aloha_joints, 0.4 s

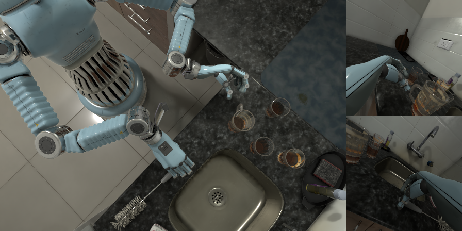R joints 79 32 -51 88 31 -81 64, 695 15 902, 0 5 -100, 100 0 0, 41, tips 16 60 127, 25 118 127, 6 118 127, -11 119 122, -27 122 106. L joints 46 57 -32 116 -4 -95 145, 661 315 955, 86 -23 -45, -26 -97 0, 36, tips 16 -63 127, 25 -115 128, 6 -116 128, -11 -116 122, -28 -119 106. Torso joints 283. Camera 696 0 1790, -14 11 -98, 67 75 -1
[0.806, 0.992, -0.555, 2.019, -0.066, -1.655, 2.535, 0.33, 0.016, -0.063, 0.127, 0.025, -0.115, 0.128, 0.006, -0.116, 0.128, -0.011, -0.116, 0.122, -0.028, -0.119, 0.106, 1.385, 0.557, -0.890, 1.532, 0.547, -1.418, 1.121, 0.38, 0.016, 0.060, 0.127, 0.025, 0.118, 0.127, 0.006, 0.118, 0.127, -0.011, 0.119, 0.122, -0.027, 0.122, 0.106, 0.283]

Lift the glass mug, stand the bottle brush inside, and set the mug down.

[0.837, 0.937, -0.605, 1.869, -0.113, -1.514, 2.570, 0.33, 0.016, -0.063, 0.127, 0.025, -0.116, 0.127, 0.006, -0.116, 0.128, -0.011, -0.116, 0.122, -0.027, -0.119, 0.106, 1.300, 0.670, -0.850, 1.509, 0.590, -1.276, 1.011, 0.38, 0.016, 0.060, 0.127, 0.025, 0.119, 0.127, 0.006, 0.118, 0.127, -0.011, 0.119, 0.122, -0.027, 0.122, 0.106, 0.283]
